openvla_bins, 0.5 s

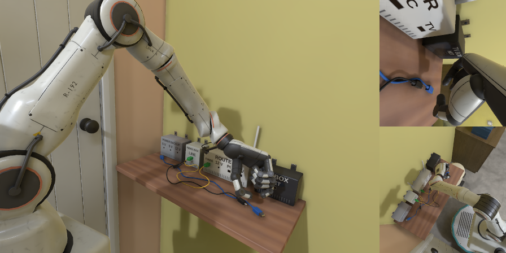R 214 227 646, 10 88 -46, 98 0 22, 14, tips 24 41 154, 24 92 156, 9 62 105, -14 57 94, -30 55 85. Base. Camera 1228, 5 -97 -23

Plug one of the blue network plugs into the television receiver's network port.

129 133 128 122 119 123 26 128 128 128 128 128 128 128 128 128 128 128 128 128 128 128 128 128 128
